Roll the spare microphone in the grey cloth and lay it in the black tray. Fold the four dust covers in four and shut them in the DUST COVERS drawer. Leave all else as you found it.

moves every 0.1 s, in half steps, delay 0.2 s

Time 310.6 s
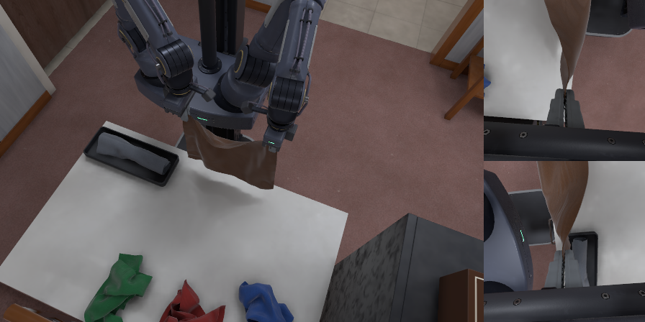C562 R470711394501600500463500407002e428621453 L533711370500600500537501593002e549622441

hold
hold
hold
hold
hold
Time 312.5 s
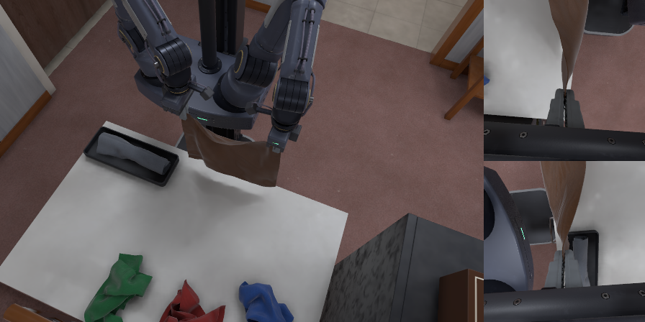C562 R469711396501600500463500407002e427621454 L536711369500600500537501593002e549622441

hold
hold
hold
hold
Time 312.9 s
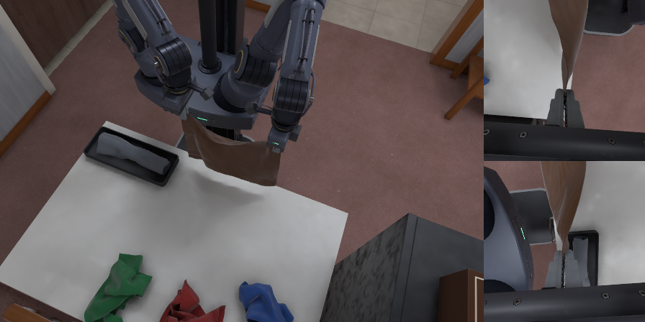C562 R469711396501600500463500407002e427621454 L536711369500600500537501593002e549622441

hold
R494520502e511500496 L502520499
R491542499 L504542494
R490554495 L505552490
R490550491 L501548487
R490544485 L493544483
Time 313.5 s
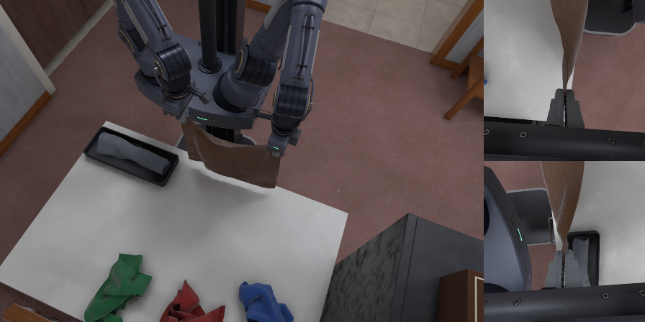C562 R468718395500600500463500407002e429621452 L536718368500600500537500593002e549622436

R489540477 L489542477
R485538467 L485538467
R482536460 L484534459
R481536456 L480534454
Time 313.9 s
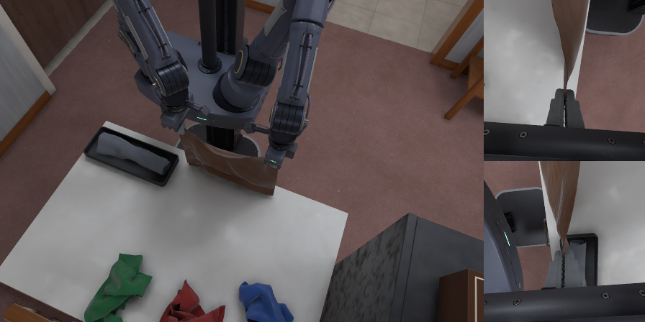C562 R466727390500600500463500407002e432624445 L535727363500600500537500593002e549623426

R480534454 L480534454
R478534455 L478534455
R481532458 L481532458
R482534460 L481532458
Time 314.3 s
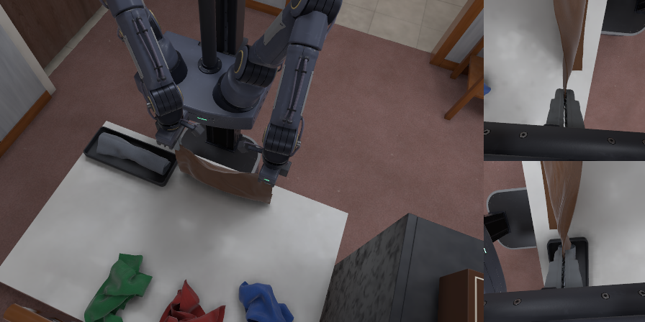C562 R462734380501600500463500407002e433628436 L531734353500600500537500593002e548626412

R481534458 L481534458
R481534456 L481532456
R479532457 L481532456
R481532458 L481530458
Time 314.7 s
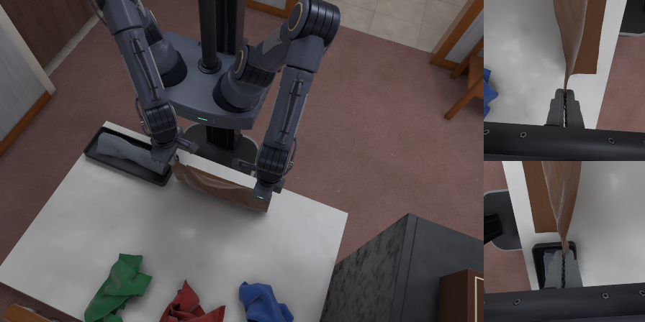C562 R458742371501600500463500407002e433633427 L527742343500600500537500593002e546631400

R481532456 L481530458
R481530458 L481530458
R481530458 L481530458
R482528460 L481528458
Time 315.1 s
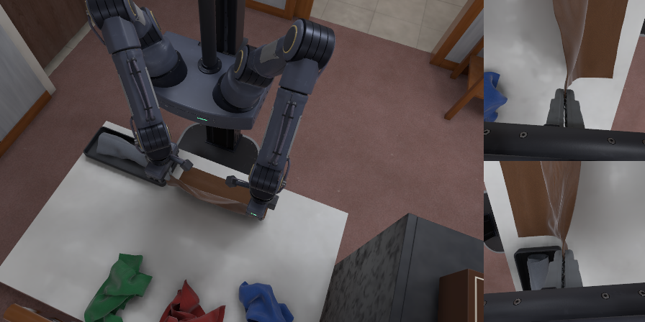C562 R454748361500600500463500407002e433640419 L524748334500600500537500593002e543637389

R483528462 L482526460
R483526462 L483526462
R480528461 L482526460
R483526462 L483524462
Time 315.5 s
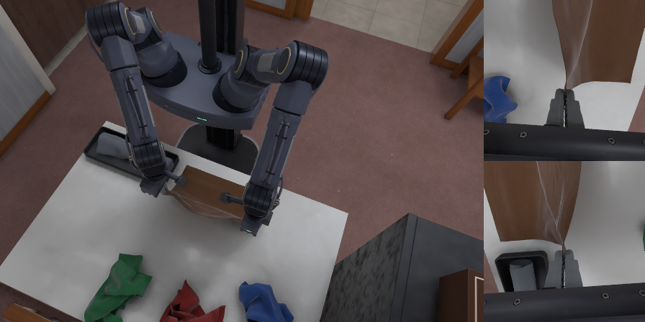C562 R451755353500600500463500407002e432647412 L520754325500600500537500593002e540643381

R483526462 L483524462
R483524462 L484524464
R481524462e504540473 L484522464
R484522464e505542474 L481522462
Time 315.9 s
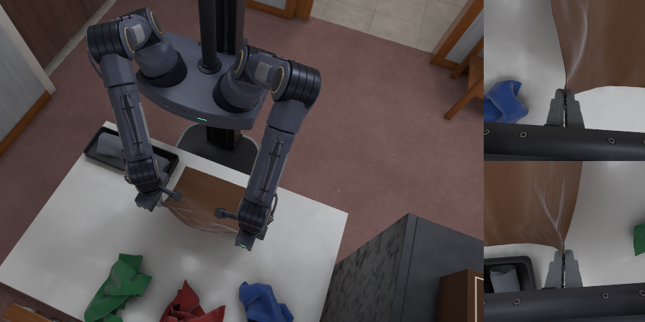C562 R447760344501600500463500407002e431655406 L517760317500600500537500593002e537650374

R485520467e499540477 L484520465
R489512478 L489514478
hold
hold
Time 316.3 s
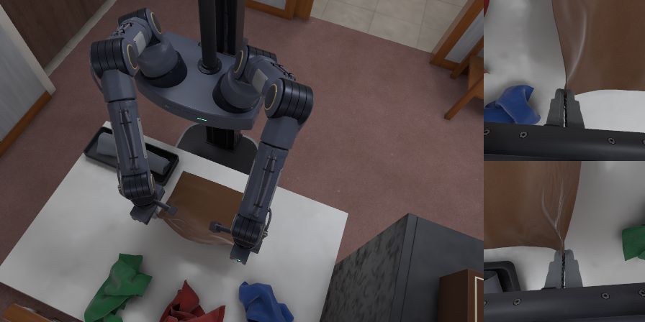C562 R444765337501600500463500407002e431662402 L514764310500600500537500593002e534657369

R500498504
R499500503
hold
hold
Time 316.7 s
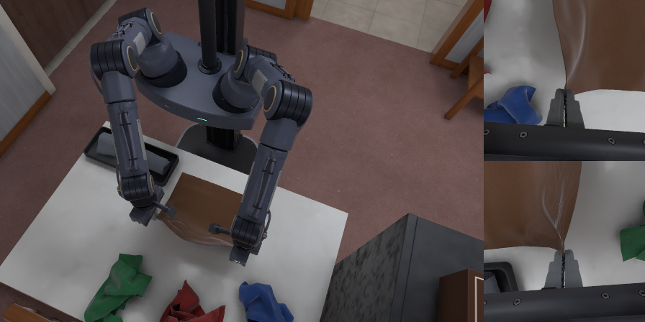C562 R445765337500600500463500407002e431662402 L514764310500600499537501593002e534657369

hold
R505492517496500501500 L508490516496500501500
R511486532494500502500 L518484529494500502500
R514482542493500503500 L524482538493500503500
R512486541493500503500 L520486539493500503500
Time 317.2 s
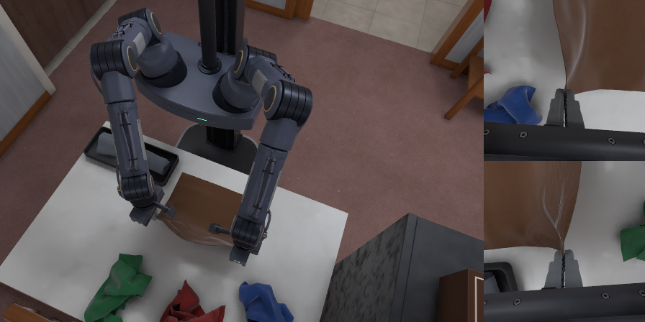C562 R445764339500600498463499407002e432658404 L515764311499600498537502593002e536654371

R512490541493500503500 L519490538493500503500
R513492540493500503500 L517492538493500503500
R515496539491500504500 L515496539491500504500
R513498540490500506500 L513498540489500504500
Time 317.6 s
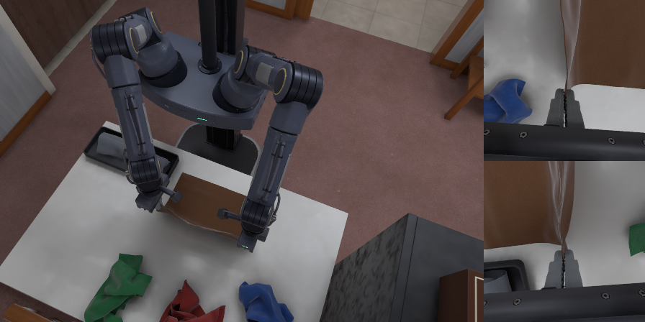C562 R448762347498600493463493407002e435650409 L519761319497600493537508593002e541647377

R512502542490500506500 L513502540489500504500
R514502542489500504500 L516504541489500504500
R513504540489500504500 L513504540489500504500
R513506538489500504500 L513504540489500504500
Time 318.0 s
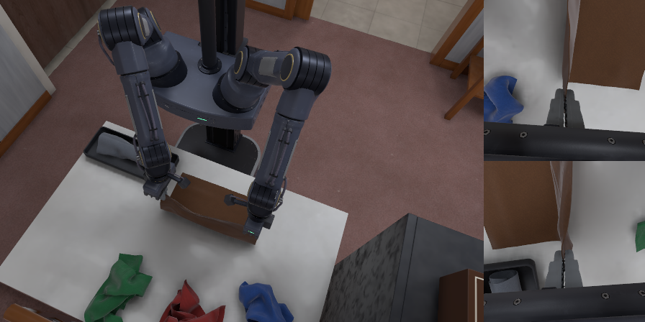C562 R451762355494599486463485408002e441645415 L523762327494599485536516592002e544643383

R513508538489500504500 L513506538489500504500
R513508538487500505500 L515508537489500504500
R514510535487500505500 L512510536487500505500
R513512534487500505500 L511512534487500505500
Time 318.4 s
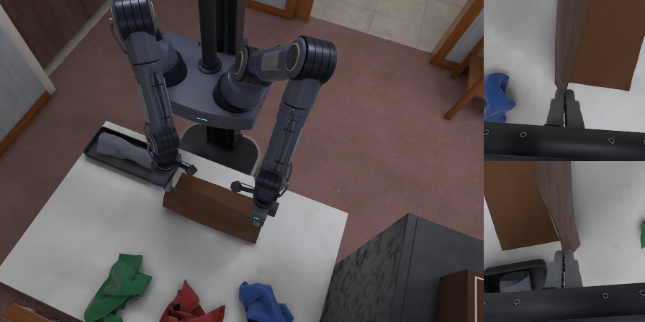C562 R454763362491597478464477410002e449642420 L526763334491597478536524590002e546640387

R511516534487500505500 L511516534487500505500
R511520532487500505500 L511518532487500505500
R510522531487500505500 L511520532487500505500
R510524531487500505500 L510522531488500503500
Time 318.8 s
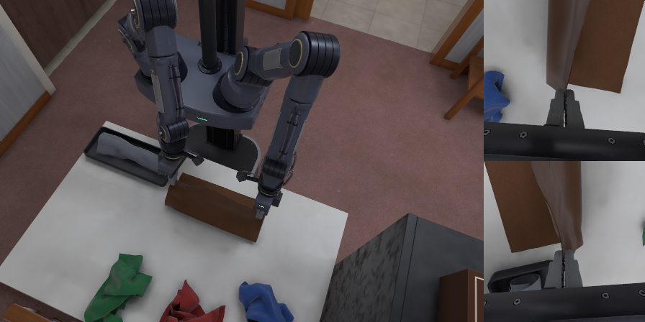C562 R457766369488594469465467412002e462643426 L528766341487594469535533588002e547639389

R509524529487500505500 L509524529488500503500
R508524525489500504500 L508524525487500505500
R507524523489500504500 L510524524489500504500
R507524523489500504500 L509524522489500504500
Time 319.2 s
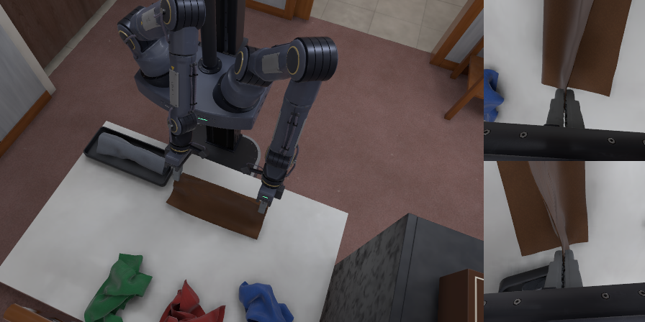C562 R459771374485591461466458416002e477649432 L530771346485591461534542584002e546642385

R506526521491500504500 L507526523491500504500
R505528519491500504500 L506526521491500504500
R505530517491500504500 L505528519491500504500
R504526516491500504500 L504526516491500504500
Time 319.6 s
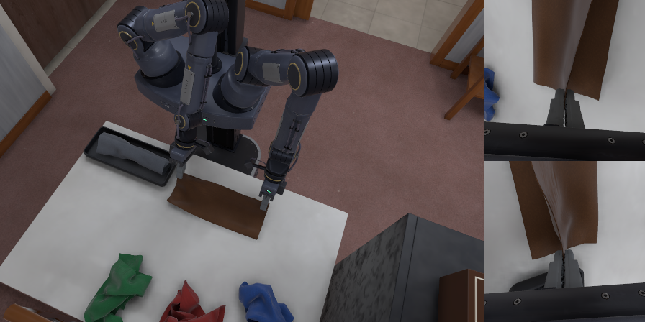C562 R461777378482587455468451419002e490658439 L532777351482587455532549581002e548648379

R502516510 L503518512
hold
R499500503
hold
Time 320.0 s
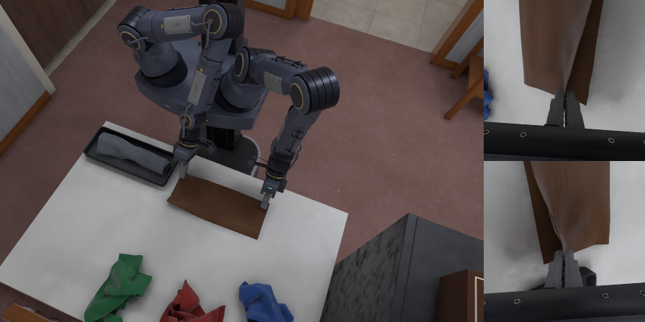C562 R462781380480585451469447421002e496665443 L533781353480585451531553579002e549654375

hold
hold
R499506503 L499506503
R500512504500500500510 L501512502500500500510e510518492
R499510503500500500507 L501510502500500500507
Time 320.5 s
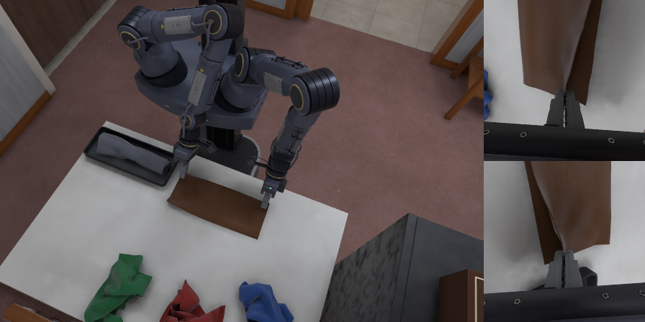C562 R462782381480585451469447421002e496665442 L533782353480585451531553579002e549654375

hold
R499500503
hold
hold
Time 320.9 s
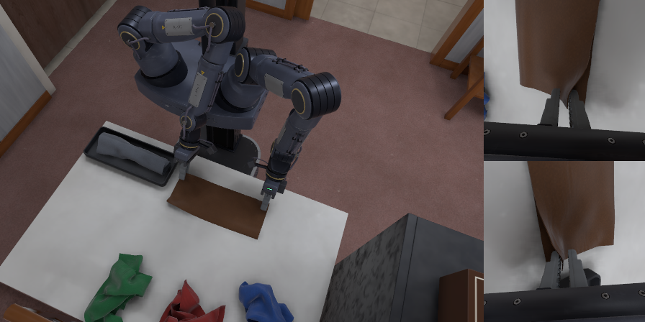C562 R462783381480585451469447421008e497667442 L533783353480585451531553579008e550656374

R499498503500500500510 L499498503498500501510
R499496503
R499494503 L499496503
R500492506 L500490506
R503488512 L503486512
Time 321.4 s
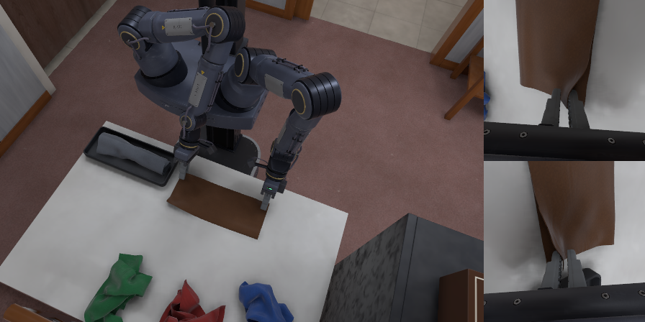C562 R462783381480585451469447421008e497666442 L533783353480584450531554579018e551656374

R505484519 L507482519
R509480522 L509478522
R508476520 L506476521
R505472517502500499506 L504472516502498499506
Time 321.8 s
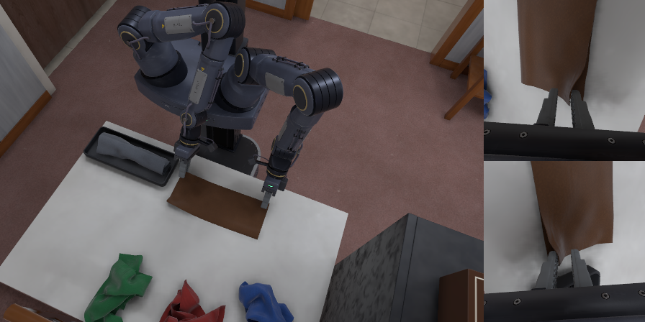C562 R462781383480585451469447421018e497663446 L534781355480584450531554579018e552653377

R498470512511500496500 L504472509511492496500
R491468510522502491513 L505470502521486494513
R482460509529502486500 L507466495526484494500
R475452508531500486517 L509462490526482494519
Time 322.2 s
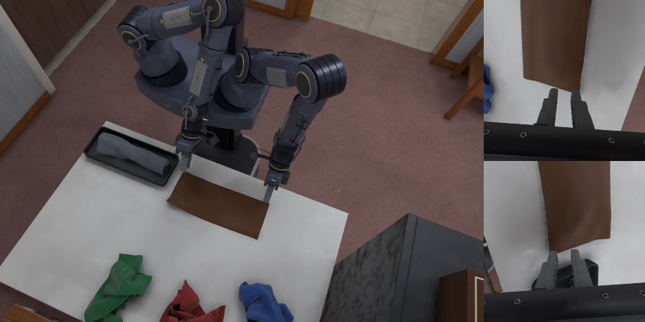C562 R463775386482588455468452419018e488652443 L536775358483587454529549582018e550645383

R466444507532498488500 L512458487525482492500
R459438505530500488507 L512452480527482492519
R452432504530500488500 L513446473528482493500
R454434503528500489500 L511450474524482495500
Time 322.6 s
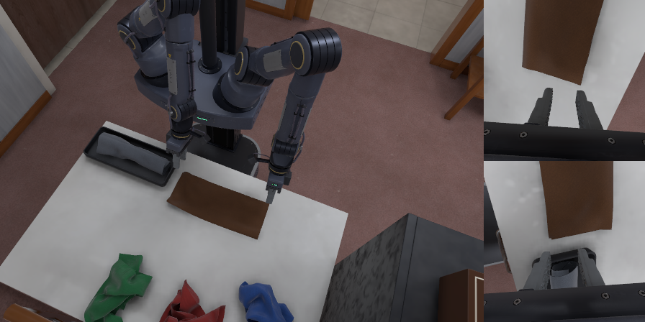C562 R458765387490597476464474410043e455635432 L538768355492595469520532593043e547635394

R468456502519500493500 L509466484516488496500
R486480501
R499498503502500499500
hold
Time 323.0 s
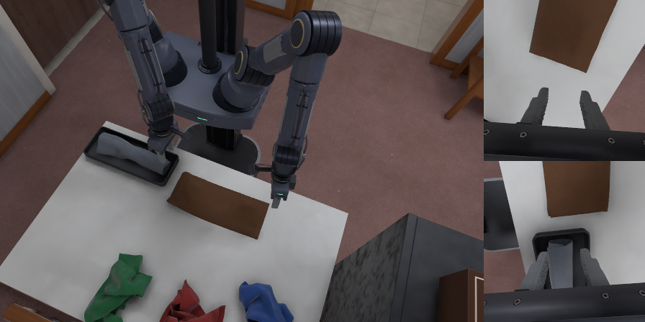C562 R450755388497600491463491408044e435630432 L540759350498598482511518598044e547633398

hold
hold
B497505500
B493514500
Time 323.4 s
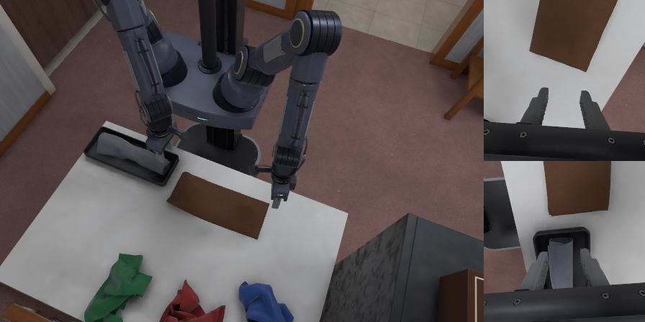C562 R450754387497600492463491408044e435630432 L540759350498598482511518598044e547633398

B487524500
B482534500
B478543500
B474551500
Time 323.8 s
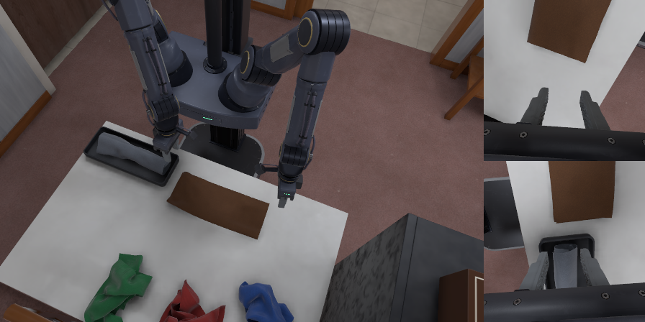C562 R459755389497600492463491408044e445630433 L549759352498598482511518598044e557633399

B471555500
R501500502 B468560500
B467562500
B467563500
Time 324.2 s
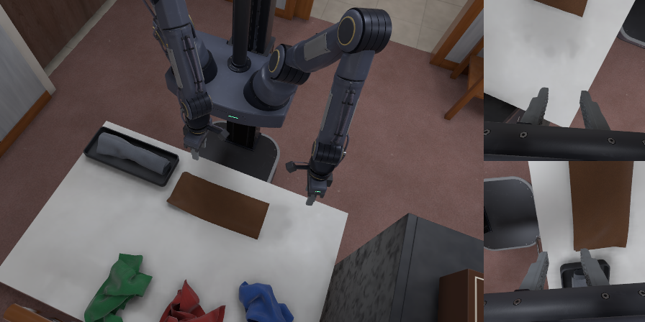C562 R485755391497600492463491408044e470630436 L575759354498598482511518598044e582633402

B467563500
B470558500
B472555500
B475548500
